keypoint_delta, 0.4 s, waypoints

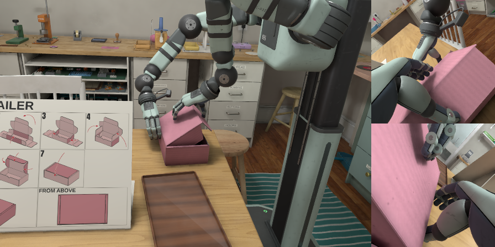R -69 487 967, 24 95 -21, 10 -24 -97, 53, tips 10 6 104, 18 72 105, 3 72 105, -11 72 102. L 39 410 975, -2 96 29, 100 2 0, 81, tips 15 8 103, 18 -89 104, 3 -90 106, -11 -90 102. Base. Camera 1271, 2 41 91, 100 -6 0

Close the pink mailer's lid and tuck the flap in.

R502501500501498497500500505t504501500i500499500m500500500r500499500 L532514473415497547441444530t499498500i500499500m500500500r500500500 B500500500
